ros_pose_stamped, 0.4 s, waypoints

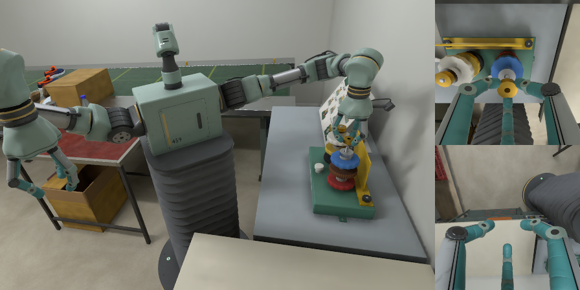R 380 -356 404, 0 0 -100, -34 94 0, 52, tips 0 -34 146, 30 17 146, -29 17 146. L 396 457 250, 0 0 -100, 99 -12 0, 29, tips 0 23 146, 19 -11 146, -20 -11 146. Base. Camera 912 -183 736, -79 29 -54, 40 91 -10
right_pose: {position: {x: 0.3795, y: -0.3564, z: 0.4039}, orientation: {x: 0.174, y: -0.985, z: 0.001, w: 0.001}}
right_gripper: {position: 0.0515}
right_thumb: {thumb_x: 0.0000, thumb_y: -0.0338, thumb_z: 0.1464}
right_index: {index_x: 0.0296, index_y: 0.0168, index_z: 0.1463}
right_middle: {middle_x: -0.0290, middle_y: 0.0166, middle_z: 0.1463}
left_pose: {position: {x: 0.3964, y: 0.4573, z: 0.2499}, orientation: {x: -0.749, y: -0.663, z: -0.002, w: 0.001}}
left_gripper: {position: 0.0288}
left_thumb: {thumb_x: 0.0000, thumb_y: 0.0228, thumb_z: 0.1459}
left_index: {index_x: 0.0190, index_y: -0.0109, index_z: 0.1458}
left_middle: {middle_x: -0.0199, middle_y: -0.0107, middle_z: 0.1460}
base: {forward: 0.0000, left: 0.0000, turn_left: 0.000}

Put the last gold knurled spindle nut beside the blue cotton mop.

right_pose: {position: {x: 0.3794, y: -0.3565, z: 0.4038}, orientation: {x: 0.179, y: -0.984, z: 0.001, w: 0.001}}
right_gripper: {position: 0.0514}
right_thumb: {thumb_x: 0.0000, thumb_y: -0.0322, thumb_z: 0.1466}
right_index: {index_x: 0.0293, index_y: 0.0164, index_z: 0.1463}
right_middle: {middle_x: -0.0293, middle_y: 0.0166, middle_z: 0.1463}
left_pose: {position: {x: 0.3964, y: 0.4573, z: 0.2339}, orientation: {x: -0.749, y: -0.663, z: 0.001, w: 0.001}}
left_gripper: {position: 0.0142}
left_thumb: {thumb_x: 0.0000, thumb_y: 0.0117, thumb_z: 0.1416}
left_index: {index_x: 0.0043, index_y: -0.0027, index_z: 0.1385}
left_middle: {middle_x: -0.0044, middle_y: -0.0029, middle_z: 0.1387}
base: {forward: 0.0000, left: 0.0000, turn_left: -0.001}
